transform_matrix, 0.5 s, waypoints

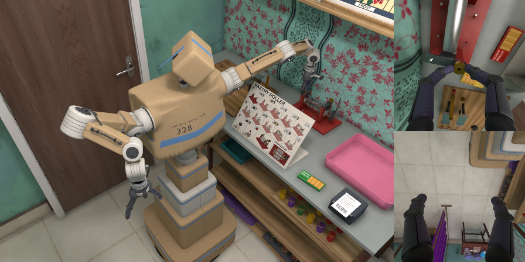R 274 -383 229, 0 0 -100, 0 100 0, 126, tips 0 -74 146, 0 74 147. L 109 787 161, -1 0 -100, 27 -96 -1, 18, tips 0 17 145, 0 -17 145. Base. Camera 996 -640 1345, -58 42 -69, 60 80 -2
right matrix: -1.000 0.000 -0.002 0.274 0.000 1.000 0.000 -0.383 0.002 0.000 -1.000 0.229; gripper: 0.126; thumb: 0.000 -0.074 0.146; index: 0.000 0.074 0.147
left matrix: 0.962 0.273 -0.008 0.109 0.273 -0.962 0.004 0.787 -0.007 -0.006 -1.000 0.161; gripper: 0.018; thumb: 0.000 0.017 0.145; index: 0.000 -0.017 0.145
base: 0.000 0.000 0.000

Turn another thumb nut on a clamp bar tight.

right matrix: -1.000 0.000 -0.001 0.274 0.000 1.000 0.001 -0.383 0.001 0.001 -1.000 0.229
left matrix: 0.696 -0.718 -0.004 0.110 -0.718 -0.696 0.003 0.786 -0.005 0.001 -1.000 0.161; gripper: 0.003; thumb: 0.000 -0.009 0.131; index: 0.000 0.019 0.124
